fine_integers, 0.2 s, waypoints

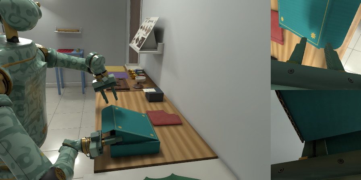R 485 -112 93, 98 0 18, 0 100 2, 3. L 462 89 185, 34 0 -94, -94 2 -34, 39. Base. Camera 424 -746 572, 18 91 -37, 98 -17 4
48520,-11221,9258,184,13939,163,258,46249,8928,18506,-20023,20509,-3507,3915,0,0,0

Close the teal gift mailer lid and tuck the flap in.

48552,-11257,9257,219,14085,223,329,44813,3996,17367,-19661,20556,-3434,4215,18,-16,0
